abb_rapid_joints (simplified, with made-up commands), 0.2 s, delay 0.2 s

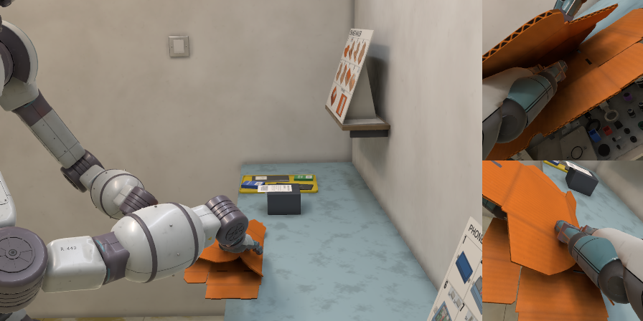R joints 46 44 -38 96 76 -58 -31, 652 -188 764, -7 12 -99, 55 83 6, 38, tips 78 126 92, 36 179 118, 6 189 126. L joints 44 31 -65 112 -11 -65 64, 584 -22 718, 24 -5 -97, -95 20 -24, 35, tips 73 -128 92, 37 -177 119, 6 -190 126. Torso joints 496. Base. Camera 504 -1457 1388, 14 96 -24, 99 -15 -3
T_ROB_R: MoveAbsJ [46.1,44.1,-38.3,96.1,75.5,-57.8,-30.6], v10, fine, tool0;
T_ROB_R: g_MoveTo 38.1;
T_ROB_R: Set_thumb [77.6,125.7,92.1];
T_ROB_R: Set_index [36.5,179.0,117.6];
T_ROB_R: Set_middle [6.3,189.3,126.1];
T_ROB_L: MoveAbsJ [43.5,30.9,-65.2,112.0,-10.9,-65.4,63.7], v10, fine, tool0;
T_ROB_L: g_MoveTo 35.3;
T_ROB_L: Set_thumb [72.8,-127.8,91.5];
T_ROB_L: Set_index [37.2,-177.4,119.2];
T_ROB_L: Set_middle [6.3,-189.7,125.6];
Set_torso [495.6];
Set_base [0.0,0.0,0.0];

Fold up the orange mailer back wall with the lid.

T_ROB_R: MoveAbsJ [47.1,43.9,-39.5,95.9,74.7,-59.4,-31.8], v40, fine, tool0;
T_ROB_R: g_MoveTo 22.0;
T_ROB_R: Set_thumb [73.6,126.7,93.1];
T_ROB_R: Set_index [45.5,170.0,126.6];
T_ROB_R: Set_middle [6.3,189.4,126.0];
T_ROB_L: MoveAbsJ [44.6,30.4,-64.7,110.7,-4.9,-67.6,62.3], v50, fine, tool0;
T_ROB_L: g_MoveTo 20.5;
T_ROB_L: Set_thumb [73.3,-127.4,91.8];
T_ROB_L: Set_index [37.1,-177.4,119.3];
T_ROB_L: Set_middle [1.2,-166.3,145.9];
Set_torso [494.5];
Set_base [0.1,0.2,0.0];
